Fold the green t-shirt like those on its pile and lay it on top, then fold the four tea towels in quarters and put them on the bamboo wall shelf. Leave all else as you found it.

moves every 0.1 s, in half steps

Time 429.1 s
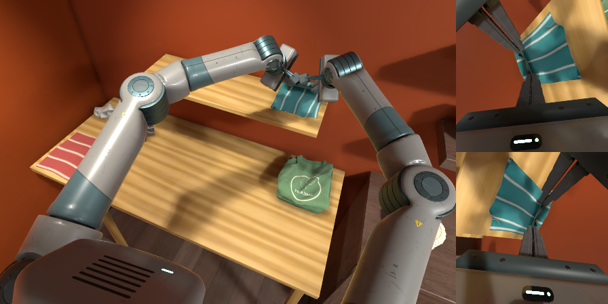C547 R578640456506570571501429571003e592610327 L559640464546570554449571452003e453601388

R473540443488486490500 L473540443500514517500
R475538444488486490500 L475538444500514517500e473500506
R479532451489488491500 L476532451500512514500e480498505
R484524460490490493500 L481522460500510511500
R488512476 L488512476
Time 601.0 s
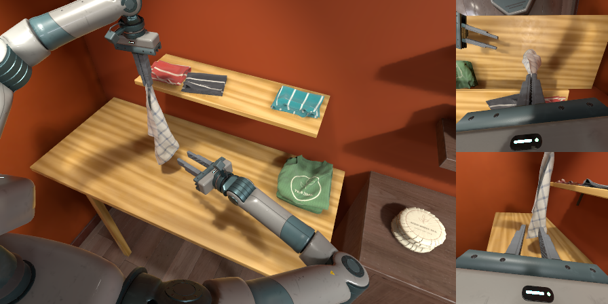C547 R465685417428519566567500574034e574678312 L437634452502600505404501527002e368588401

hold
hold
hold
hold
hold
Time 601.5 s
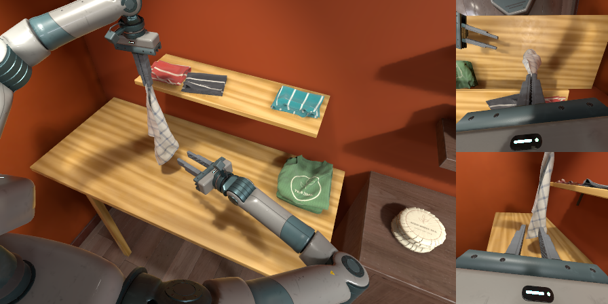C547 R465685417428519566567500574034e574678312 L437634452502600505404501527002e368588401

hold
hold
hold
hold
hold
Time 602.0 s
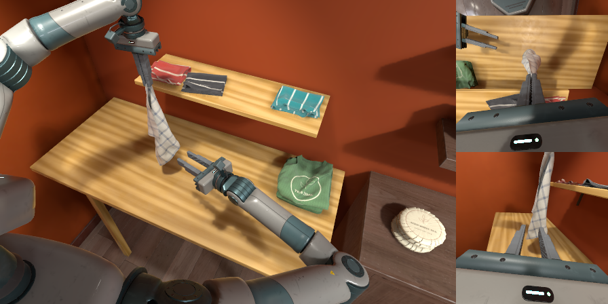C547 R465685417428519566567500574034e574678312 L437634452502600505404501527002e368588401

hold
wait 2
R487496507500498500490
R477492519501496501500e492484538
R461490537501492501500e484478562
R451490547500490503500e478472579
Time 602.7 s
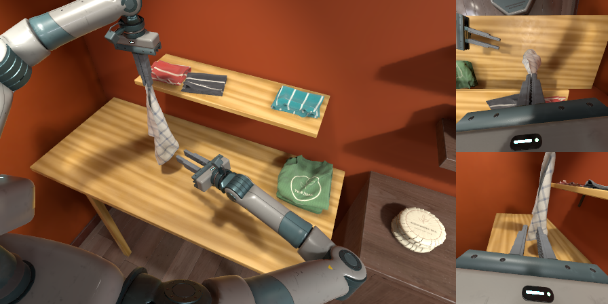C547 R463684419426519565566500575024e573676316 L437634452502600505404501527002e368588401

R442490552501490501500e472472587
R438490553501490501500e468472588
R436490552500492500500
R435492548500492500500
R444496539
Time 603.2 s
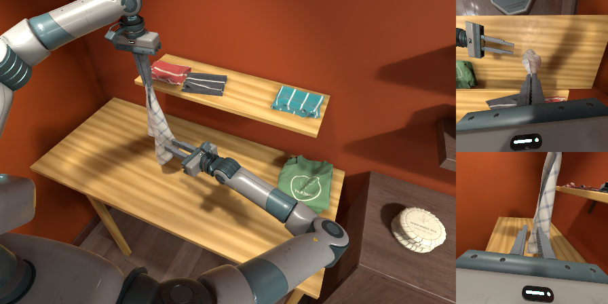C547 R450683431421517559560500580024e565672334 L437634452502600505404501527002e368588401

R455496528500496500500
R473500515
hold
hold
hold
